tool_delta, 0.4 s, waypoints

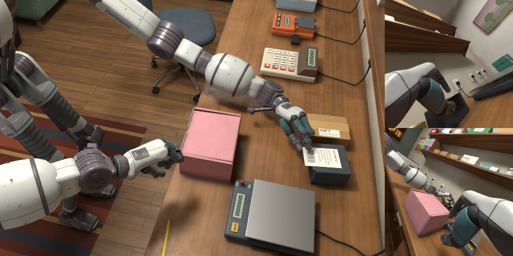R -63 846 599, 45 87 22, 78 -50 38, 29, tips 22 24 153, 22 92 155, 9 54 93. L 370 912 727, 34 50 -80, -20 87 46, 16, tips 21 -33 154, 23 -83 155, 9 -54 92. Base. Camera 1743, 0 75 66, 100 0 0

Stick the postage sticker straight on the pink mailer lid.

R500500500500500500499t500500500i500499500m500500500 L498495512500500499500t500500500i500500500m500500500 B500500500
